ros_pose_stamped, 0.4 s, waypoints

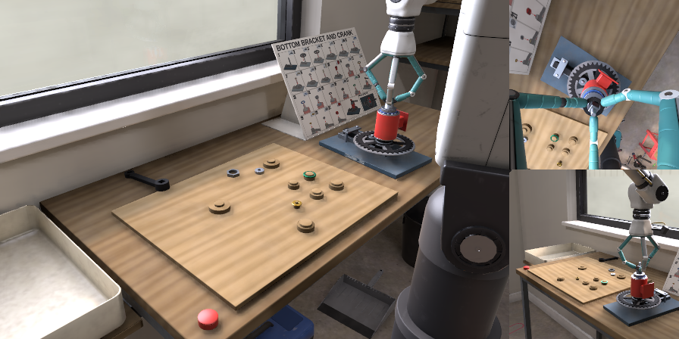R 157 -696 141, 0 0 -100, -88 47 0, 27, tips 0 -19 166, 18 10 167, -18 10 167. Base. Camera 72 459 532, 33 -82 -46, -93 -38 0
pose: {position: {x: 0.1568, y: -0.6961, z: 0.1407}, orientation: {x: 0.515, y: -0.857, z: -0.001, w: 0.000}}
gripper: {position: 0.0270}
thumb: {thumb_x: 0.0000, thumb_y: -0.0194, thumb_z: 0.1660}
index: {index_x: 0.0178, index_y: 0.0095, index_z: 0.1665}
middle: {middle_x: -0.0176, middle_y: 0.0097, middle_z: 0.1666}
base: {forward: 0.0000, left: 0.0000, turn_left: 0.000}

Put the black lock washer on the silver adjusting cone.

pose: {position: {x: 0.1577, y: -0.6957, z: 0.1342}, orientation: {x: 0.383, y: -0.924, z: 0.000, w: 0.000}}
gripper: {position: 0.0120}
thumb: {thumb_x: 0.0000, thumb_y: -0.0179, thumb_z: 0.1655}
index: {index_x: 0.0138, index_y: 0.0080, index_z: 0.1649}
middle: {middle_x: -0.0136, middle_y: 0.0076, middle_z: 0.1650}
